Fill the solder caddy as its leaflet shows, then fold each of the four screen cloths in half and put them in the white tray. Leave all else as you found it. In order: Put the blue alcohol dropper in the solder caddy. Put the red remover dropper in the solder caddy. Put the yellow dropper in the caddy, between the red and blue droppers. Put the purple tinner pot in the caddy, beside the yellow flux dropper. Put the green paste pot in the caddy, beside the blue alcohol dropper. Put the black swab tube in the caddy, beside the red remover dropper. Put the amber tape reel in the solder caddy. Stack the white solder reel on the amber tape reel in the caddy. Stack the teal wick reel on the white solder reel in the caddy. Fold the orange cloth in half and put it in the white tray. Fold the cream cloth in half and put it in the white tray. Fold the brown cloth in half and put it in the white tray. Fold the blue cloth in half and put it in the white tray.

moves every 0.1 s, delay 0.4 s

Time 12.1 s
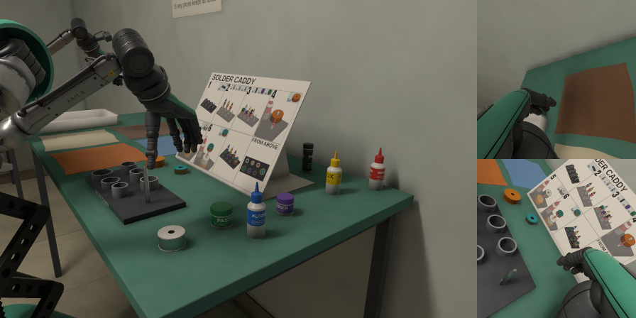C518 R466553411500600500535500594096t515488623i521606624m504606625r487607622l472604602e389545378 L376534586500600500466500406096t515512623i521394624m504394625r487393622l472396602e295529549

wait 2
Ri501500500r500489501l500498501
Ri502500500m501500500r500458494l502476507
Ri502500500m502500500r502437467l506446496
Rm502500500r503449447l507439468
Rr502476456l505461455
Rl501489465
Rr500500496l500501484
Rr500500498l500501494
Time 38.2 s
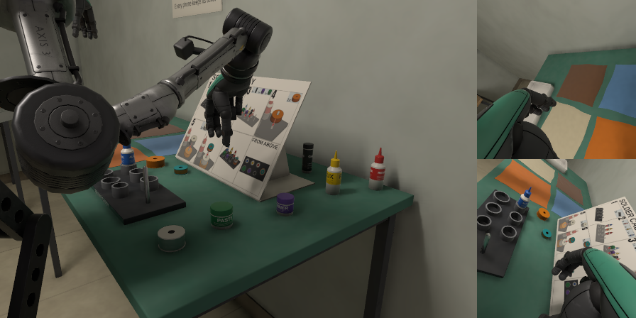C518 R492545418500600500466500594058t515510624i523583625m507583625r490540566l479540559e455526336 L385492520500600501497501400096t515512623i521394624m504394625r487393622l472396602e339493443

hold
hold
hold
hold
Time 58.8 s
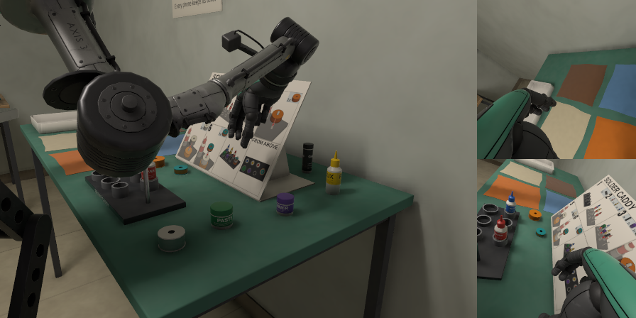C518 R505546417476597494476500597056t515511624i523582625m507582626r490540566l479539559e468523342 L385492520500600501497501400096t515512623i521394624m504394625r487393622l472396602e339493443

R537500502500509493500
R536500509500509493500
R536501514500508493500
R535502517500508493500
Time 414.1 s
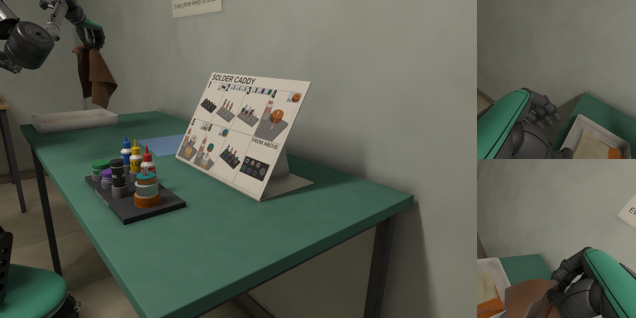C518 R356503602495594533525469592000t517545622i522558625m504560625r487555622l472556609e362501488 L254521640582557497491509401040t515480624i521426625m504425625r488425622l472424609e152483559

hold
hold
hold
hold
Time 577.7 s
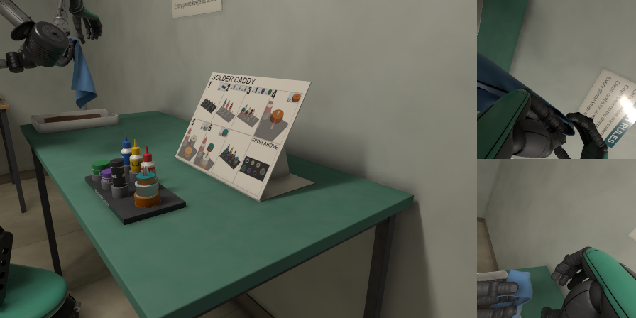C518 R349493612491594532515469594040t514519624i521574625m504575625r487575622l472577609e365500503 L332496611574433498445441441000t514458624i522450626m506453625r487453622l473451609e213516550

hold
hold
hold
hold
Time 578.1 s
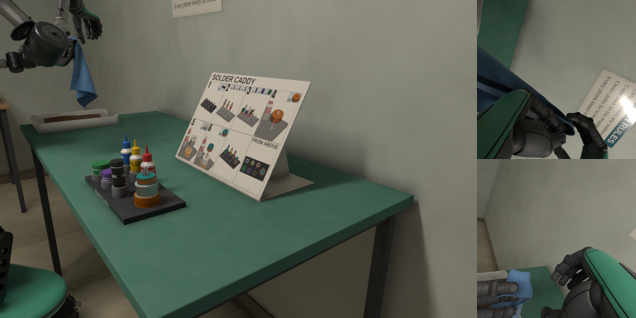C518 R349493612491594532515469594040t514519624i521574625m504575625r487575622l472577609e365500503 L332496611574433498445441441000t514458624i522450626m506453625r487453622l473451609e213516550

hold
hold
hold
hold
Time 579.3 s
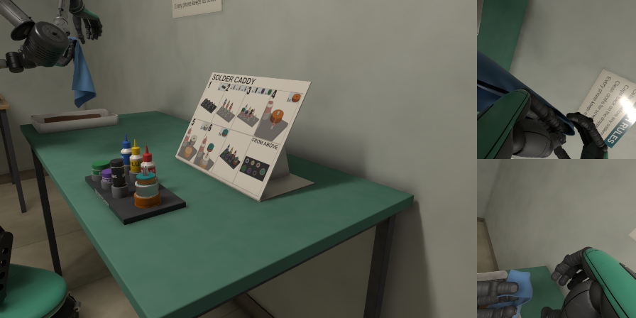C518 R349493612491594532515469594040t514520624i521574625m504575625r487575622l472577609e365500503 L332496611574433498445441441000t514458624i522450626m506453625r487453622l473451609e213516550

hold
hold
hold
hold
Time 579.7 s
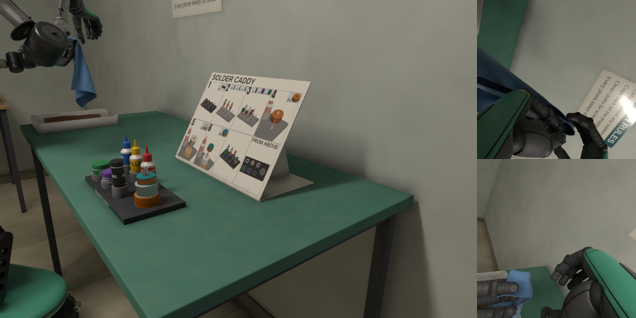C518 R349493612491594532515469594040t514520624i521574625m504575625r487575622l472577609e365500503 L332496611574433498445441441000t514458624i522450626m506453625r487453622l473451609e213516550

hold
hold
hold
hold
hold
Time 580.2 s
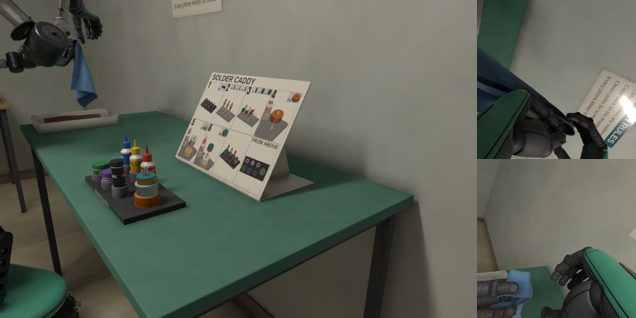C518 R349493612491594532515469594040t514520624i521574625m504575625r487575622l472577609e365500503 L332496611574433498445441441000t514458624i522450626m506453625r487453622l473451609e213516550

hold
hold
hold
hold
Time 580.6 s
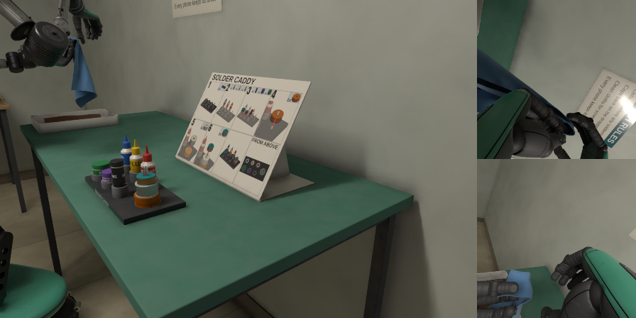C518 R349493612491594532515469594040t514520624i521574625m504575625r487575622l472577609e365500503 L332496611574433498445441441000t514458624i522450626m506453625r487453622l473451609e213516550

hold
hold
hold
hold
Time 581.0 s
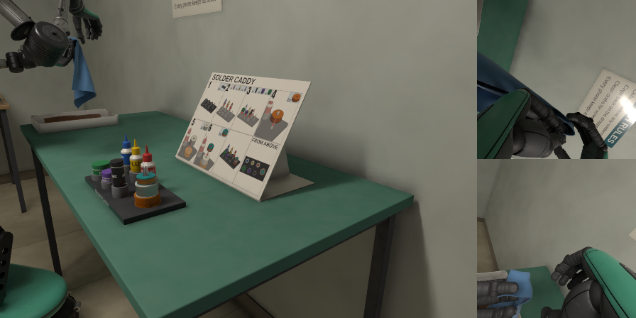C518 R349493612491594532515469594040t514520624i521574625m504575625r487575622l472577609e365500503 L332496611574433498445441441000t514458624i522450626m506453625r487453622l473451609e213516550

hold
hold
hold
hold
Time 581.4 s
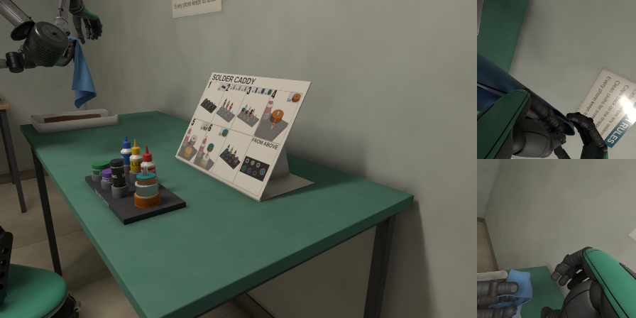C518 R349493612491594532515469594040t514520624i521574625m504575625r487575622l472577609e365500503 L332496611574433498445441441000t514458624i522450626m506453625r487453622l473451609e213516550

hold
hold
hold
hold
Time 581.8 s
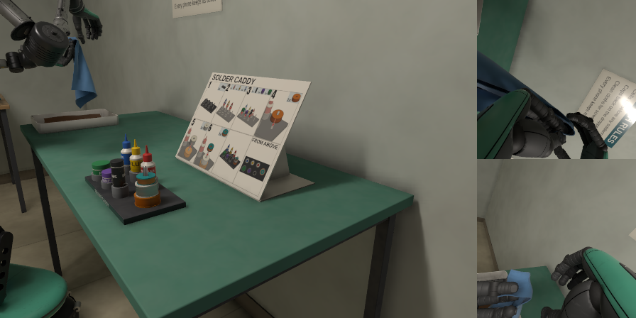C518 R349493612491594532515469594040t514520624i521574625m504575625r487575622l472577609e365500503 L332496611574433498445441441000t514458624i522450626m506453625r487453622l473451609e213516550

hold
hold
R501498500 L499498500501500500500
R503497500 L498497501502501501500
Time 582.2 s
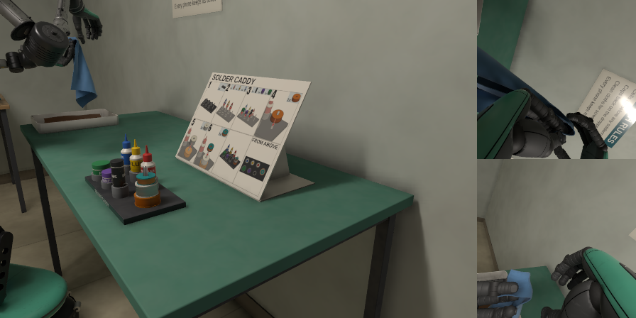C518 R349493612491594532515469594040t514520624i521574625m504575625r487575622l472577609e365500503 L332496611574433498445441441000t514458624i522450626m506453625r487453622l473451609e213516550

R507496499500500501500 L497495502504502502500
R510495498500500502500 L496493502507502503500
R514494497500499503500 L494490503510503505500
R516493497499499504500 L492489505512504506500
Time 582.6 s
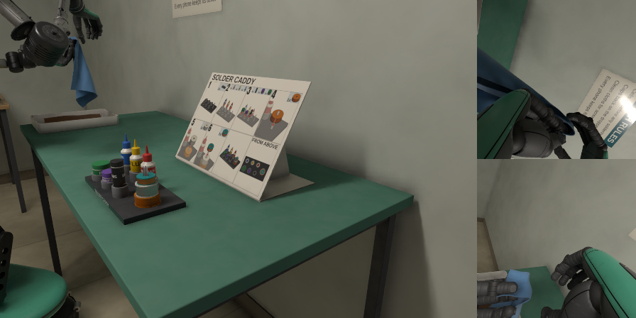C518 R350493612491594532515469594040t514519624i521574625m504575625r487575622l472577609e365500503 L332496611574433496445442441000t514458624i522450626m506453625r487453622l473451609e213516551

R515496499499499506500 L491488506513505506500
R512499500499498507500 L490489506514505507500
R509502501499498508500 L490490506515506507500
R507504501499499508500 L489491507515506507500
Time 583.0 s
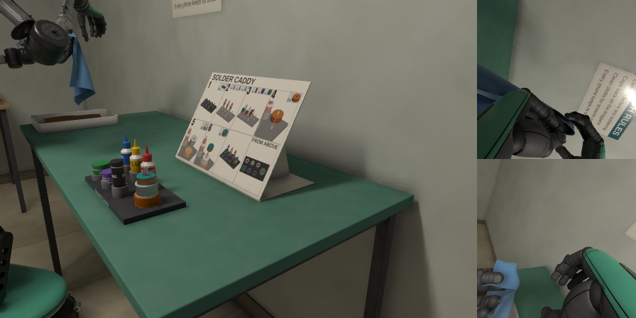C518 R354491611487594532516470594040t514519624i521574625m504575625r487575622l472577609e366499502 L330493612578438487446445436000t514458624i522450626m506452625r487453622l473451609e209514557

R505506501499499508500 L489493508514506507500e487483521
R504507501499498508500 L489494509514506506500e489484519
R504508501499498508500 L488494509514506506500e492485516
R505509501499499508500 L488494510515507506500e493486514
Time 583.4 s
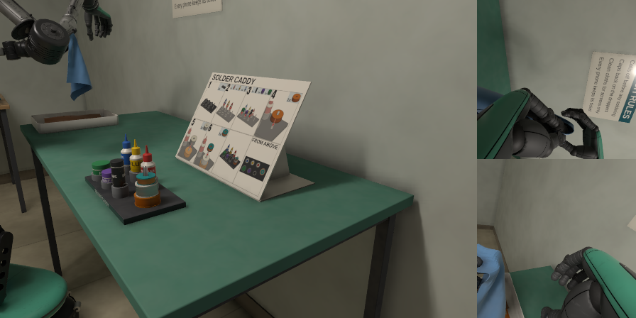C518 R359491611475592530517474595040t514519624i521574625m504575625r487575622l472577609e366499502 L326488614582453467445455429000t514457624i523450626m506452625r487453622l473451609e200506570

R504509501499499508500 L488494511515507506500
R503510501499498508500 L487496511514506506500
R503509501499498508500 L487495510514506506500
R503509501499499508500 L487495510514505507500
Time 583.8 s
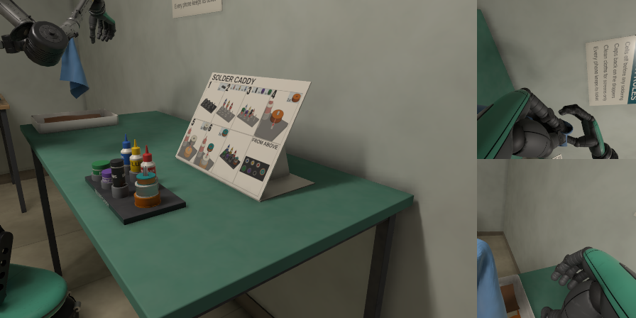C518 R360493611465589528517476596040t514519624i521574625m504575625r487575622l472577609e365500502 L321487617582467453443464426000t514457624i523450626m506452625r487453622l473451609e196501576

R502510501499499508500 L488496510515504507500
R502510501500498508500 L488497509515502507500
R502511500499498508500 L489497507515501507500
R502511500499498507500 L490496506515500508500
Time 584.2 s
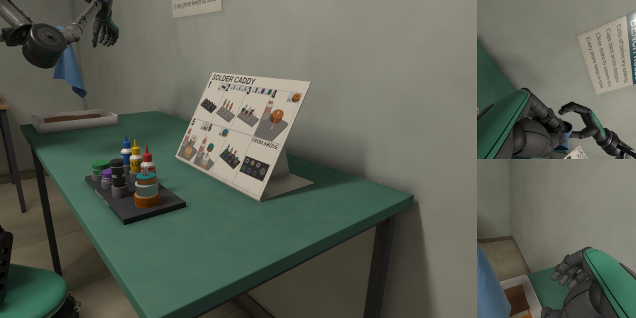C518 R361498611453585526518480596040t514519624i521574625m504575625r487575622l472577609e363501503 L316485621579485440439474425000t515457624i523449626m506452626r487453622l473451609e194495581

R502511500499499507500 L490497506515499508500
R501511501499499508500 L490497505515498507500
R500512501499498508500 L490498505515498507500
R500512501499498508500 L490498505515498508500
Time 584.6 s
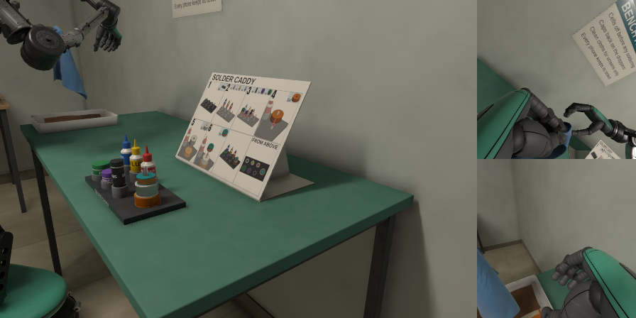C518 R362503611442578524518483597040t514519624i521574625m504575625r487575622l472577609e361503504 L310485625578510438439486422000t515457624i523449626m506452626r487453622l473451609e190488586

R499512501499498508500 L491498505514498508500
R497513501499499508500 L492498504514498507500
R496514502499499508500 L492498504515497507500e488483504
R495515503499498508500 L491499503515497508500
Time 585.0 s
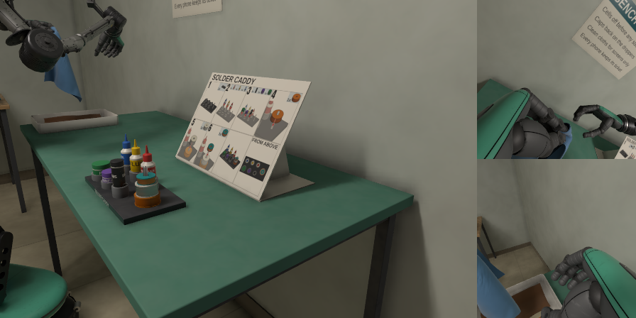C518 R362508612433571522517487598040t514519624i521574625m504575625r487575622l472577609e359505505 L306485627577532445443497418000t515457624i523449626m506452626r487453622l473451609e184482588

R493515503499498508500 L491499503514497508500
R492516503499499508500 L492499503514497507500
R490516504499499508500 L493499503515496507500
R490516505499498508500 L493500502515496507500
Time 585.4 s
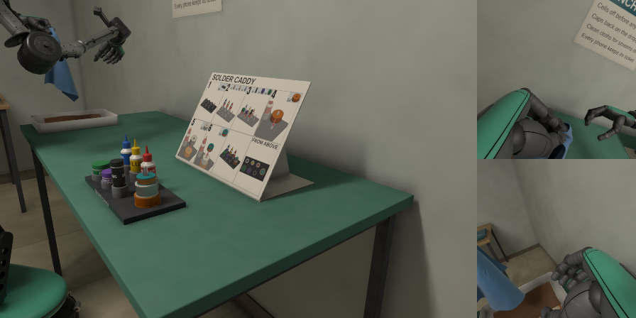C518 R360513612425563519516489598040t514519624i521574625m504575625r487575622l472577609e357506506 L303485630575549455445508417000t515456624i523449626m506452626r487453622l473451609e181477589

R489517505499498508500 L493500502514496507500
R488518505499499507500 L494500502514496507500
R487518505499499507500 L494500502515495507500
R487518505499498507500 L494501501515495506500
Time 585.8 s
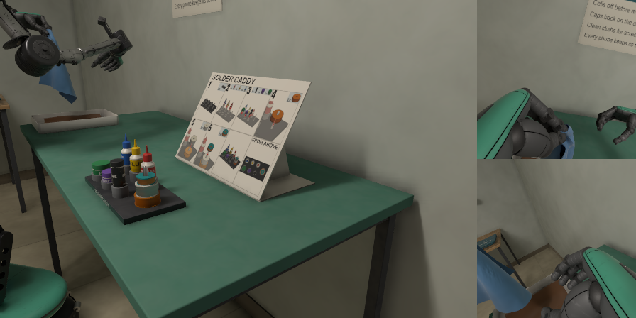C518 R355520614416552516515493599040t514519624i521574625m504575625r487575622l472577609e353508510 L299486632570566474449522417000t515456624i523449626m506451626r487453622l473451609e176471590

R486518504499498508500 L495501501514495506500
R486517505500499507500 L495502501514495507500
R486518505500499507500 L495502501515495507500
R487517505499499507500 L495502500515494506500
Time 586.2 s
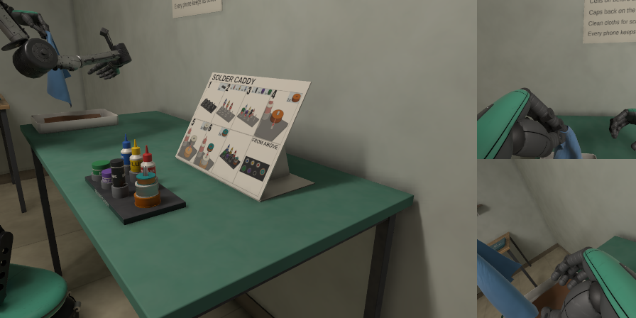C518 R350528616411543514513496599040t514519624i521574625m504575625r487575622l472577609e349510513 L296486633564576494452534419000t515456624i523449626m506451626r487453622l473451609e174471589

R487516505499499506500 L496502500514494505500e501506497
R487516504499499505500 L497503500513495505500
R489513503499499505500 L497502501511496505500
R492510503500499504500 L498502500508497504500
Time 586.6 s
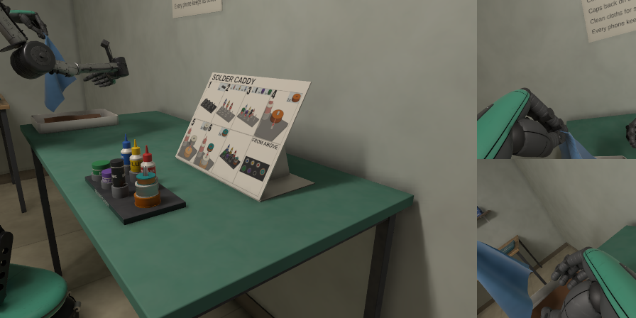C518 R344535618406532512512498599040t514519624i521574625m504575625r487575622l472577609e345511517 L293487635556581516454547424000t515456624i523449626m506451626r487453622l473451609e173474587

R495507502 L499501500506498503500
R497504501500500501500 L499501500
L499500500502499501500
hold
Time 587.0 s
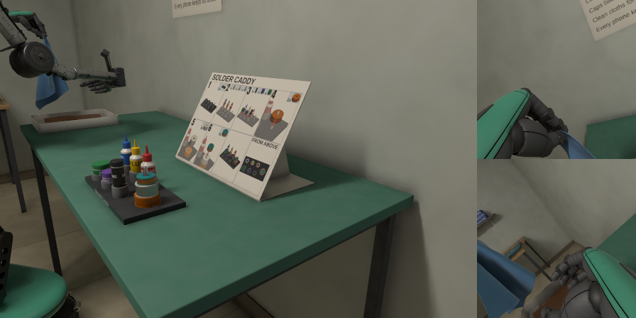C518 R339540620404525510510500599040t514519624i521574625m504575625r487575622l472577609e343511521 L292488636550581532456556430000t515456624i523449626m506451626r487453622l473451609e174476586

L500500499500500500500
R500500500
L500500500
hold
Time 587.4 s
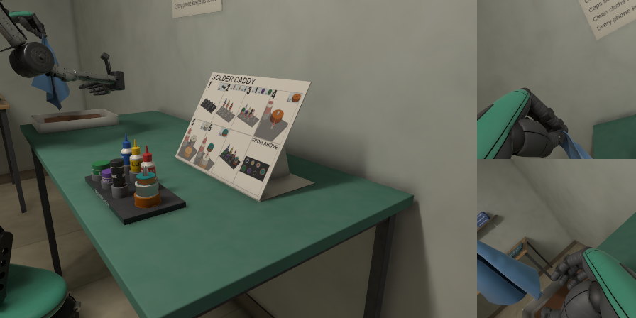C518 R338542620404524510510500599040t514519624i521574625m504575625r487575622l472577609e342511522 L291488636548580536456557431000t515456624i523449626m506451626r487453622l473451609e174477586

hold
hold
hold
hold
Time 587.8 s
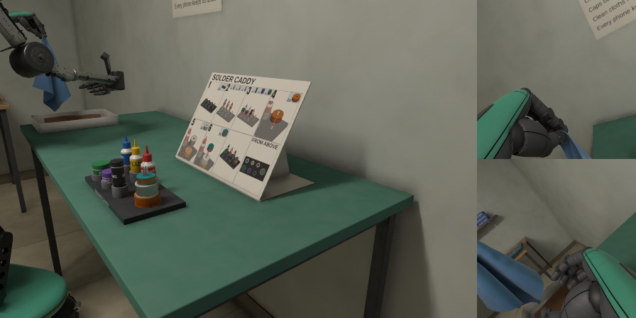C518 R338542620404524510510500599040t514519624i521574625m504575625r487575622l472577609e342511522 L292488636548580536456557431000t515456624i523449626m506451626r487453622l473451609e174477586

hold
hold
hold
hold
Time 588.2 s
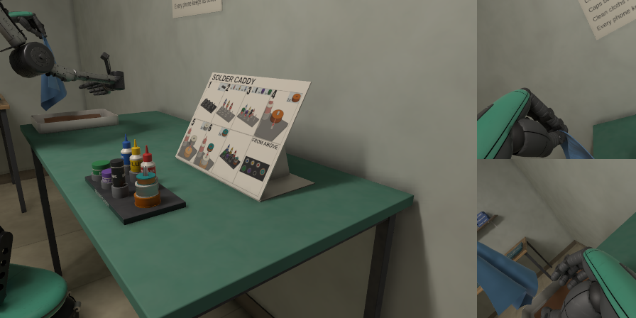C518 R338542620404524510510500599040t514519624i521574625m504575625r487575622l472577609e342511522 L292488636548580536456557431000t515456624i523449626m506451626r487453622l473451609e174477586

hold
hold
hold
hold
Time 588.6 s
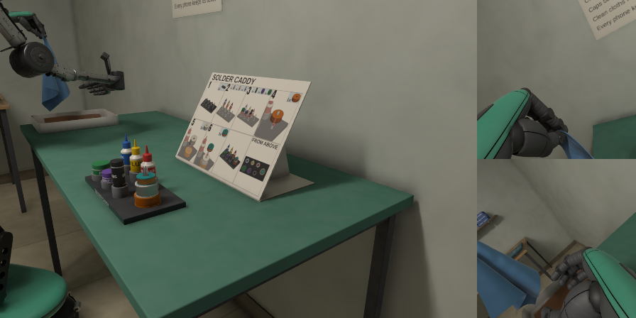C518 R338542620404524510510500599040t514519624i521574625m504575625r487575622l472577609e342511522 L292488636548580536456557431000t515456624i523449626m506451626r487453622l473451609e174477586

hold
hold
hold
hold
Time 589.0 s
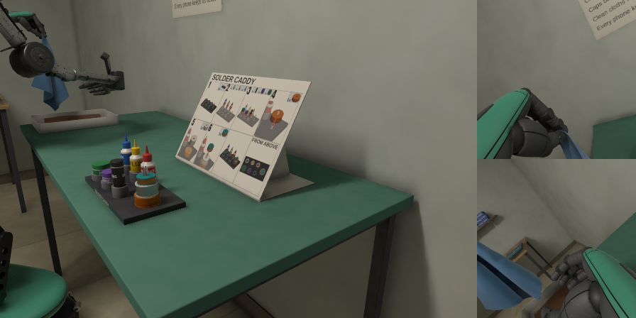C518 R338542620404524510510500599040t514519624i521574625m504575625r487575622l472577609e342511522 L292488636548580536456557431000t515456624i523449626m506451626r487453622l473451609e174477586

hold
hold
hold
hold
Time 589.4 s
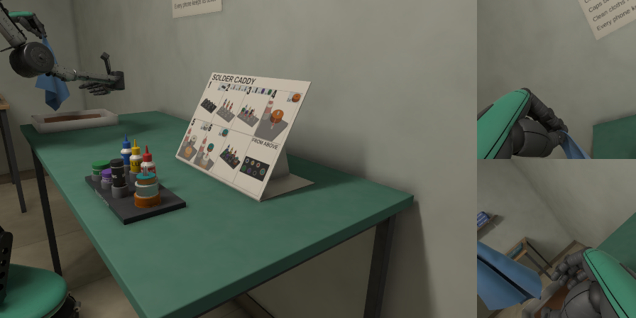C518 R338542620404524510510500599040t514519624i521574625m504575625r487575622l472577609e342511522 L292488636548580536456557431000t515456624i523449626m506451626r487453622l473451609e174477586

hold
hold
hold
hold
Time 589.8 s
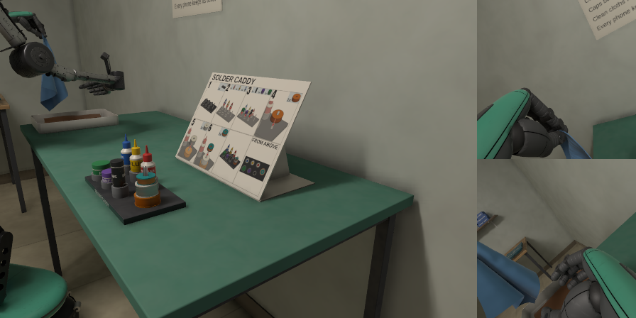C518 R338542620404524510510500599040t514519624i521574625m504575625r487575622l472577609e342511522 L292488636548580536456557431000t515456624i523449626m506451626r487453622l473451609e174477586

hold
hold
hold
hold
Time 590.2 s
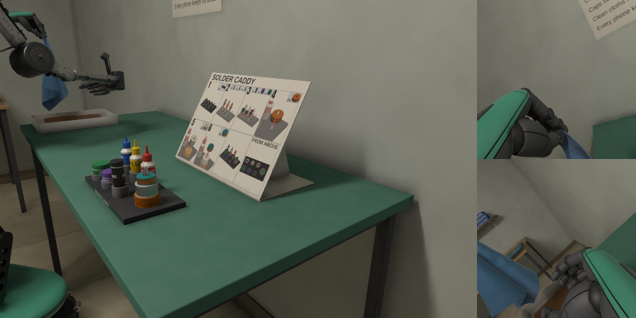C518 R338542620404524510510500599040t514519624i521574625m504575625r487575622l472577609e342511522 L292488636548580536456557431000t515456624i523449626m506451626r487453622l473451609e174477586

hold
hold
hold
hold
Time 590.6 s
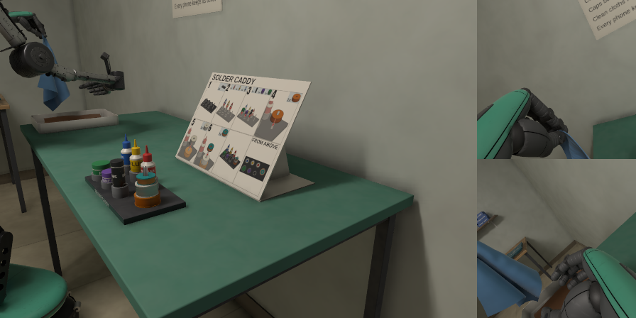C518 R338542620404524510510500599040t514519624i521574625m504575625r487575622l472577609e342511522 L292488636548580536456557431000t515456624i523449626m506451626r487453622l473451609e174477586

hold
hold
hold
hold
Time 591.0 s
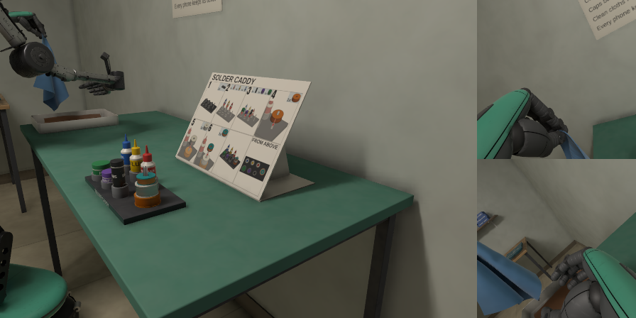C518 R338542620404524510510500599040t514519624i521574625m504575625r487575622l472577609e342511522 L292488636548580536456557431000t515456624i523449626m506451626r487453622l473451609e174477586

hold
hold
hold
hold
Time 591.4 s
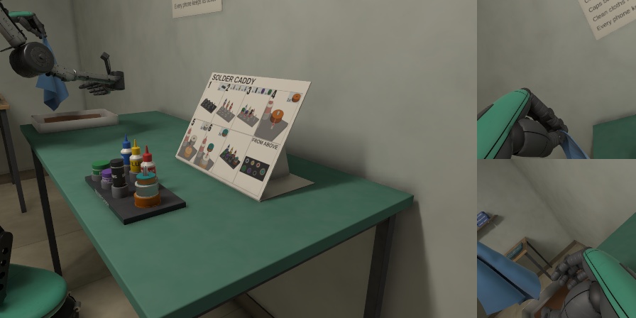C518 R338542620404524510510500599040t514519624i521574625m504575625r487575622l472577609e342511522 L292488636548580536456557431000t515456624i523449626m506451626r487453622l473451609e174477586

hold
hold
hold
hold
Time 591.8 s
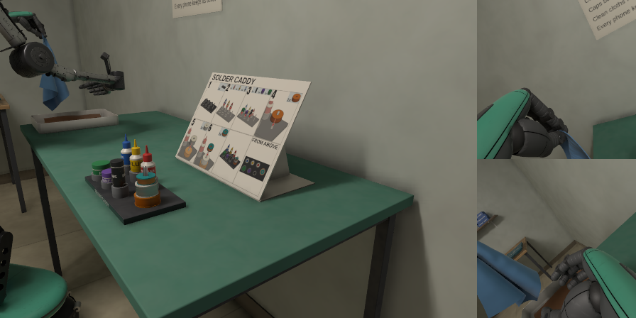C518 R338542620404524510510500599040t514519624i521574625m504575625r487575622l472577609e342511522 L292488636548580536456557431000t515456624i523449626m506451626r487453622l473451609e174477586

hold
hold
hold
Rt501497500i500503500m500503500r500503500l500503500 L500500500500499500500
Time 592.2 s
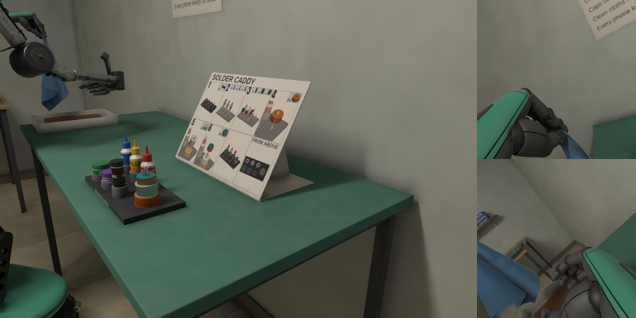C518 R338542620404524510510500599040t514519624i521574625m504575625r487575622l472577609e342511522 L292488636548580536456557431000t515456624i523449626m506451626r487453622l473451609e174477586

R499499499500501500500 L500500500500498500500
R497498499500503500500 L501499500500496500500
R496498499499504499500t500499500 L501499500500494500500
R495498498499506499500 L502499501500492500500
